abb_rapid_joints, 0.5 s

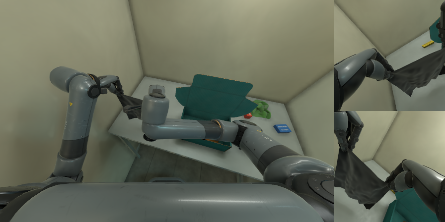R joints 44 24 -67 126 -3 -105 83, 468 59 284, 29 7 -95, 96 -4 29, 0, tips 11 47 122, 23 47 124, 6 55 128, -12 43 118. L joints 8 27 0 135 33 -90 14, 518 234 287, 12 -13 -99, -96 23 -14, 0, tips 14 -41 125, 24 -51 125, 6 -53 126, -13 -48 121. Torso joints 760. Base. Head 0 54. Camera 123 0 685, 58 0 -81, 0 -100 0
T_ROB_R: MoveAbsJ [44.2,23.5,-67.0,126.0,-3.4,-104.7,83.4], vmax, fine, tool0;
T_ROB_R: g_MoveTo 0.0;
T_ROB_R: Set_thumb [11.4,46.6,122.4];
T_ROB_R: Set_index [23.5,46.9,123.7];
T_ROB_R: Set_middle [5.6,55.4,128.0];
T_ROB_R: Set_ring [-12.2,42.6,118.5];
T_ROB_L: MoveAbsJ [7.5,26.6,-0.1,134.5,32.6,-90.1,14.2], vmax, fine, tool0;
T_ROB_L: g_MoveTo 0.0;
T_ROB_L: Set_thumb [14.2,-41.3,124.5];
T_ROB_L: Set_index [23.8,-50.9,125.1];
T_ROB_L: Set_middle [5.6,-52.6,125.7];
T_ROB_L: Set_ring [-12.6,-47.7,120.8];
Set_torso [760.1];
Set_base [0.0,0.0,0.0];
Set_head [0.1,54.4];

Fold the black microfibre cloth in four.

T_ROB_R: MoveAbsJ [44.3,23.5,-66.7,126.1,-3.2,-104.8,83.2], vmax, fine, tool0;
T_ROB_R: Set_thumb [21.3,78.3,105.5];
T_ROB_R: Set_index [21.9,29.0,114.4];
T_ROB_R: Set_middle [5.6,36.8,119.0];
T_ROB_R: Set_ring [-12.6,42.4,118.4];
T_ROB_L: MoveAbsJ [7.9,26.6,-0.2,134.6,32.7,-90.3,14.4], vmax, fine, tool0;
T_ROB_L: Set_thumb [18.8,-59.2,117.8];
T_ROB_L: Set_index [22.9,-40.1,120.4];
T_ROB_L: Set_middle [5.6,-46.5,123.0];
T_ROB_L: Set_ring [-12.1,-47.4,120.5];
